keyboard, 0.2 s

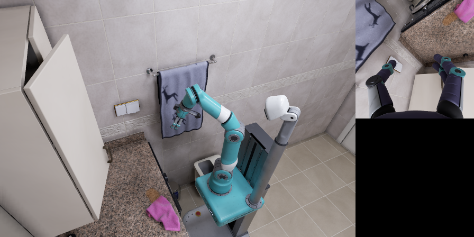R -7 791 843, -36 90 26, -17 21 -96, 71, tips 0 -44 122, 10 42 123, -10 42 123. Camera 2155, 0 68 73, 100 0 0

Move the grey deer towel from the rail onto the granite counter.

> d10 r13 w31 i2 e6 j5 z5
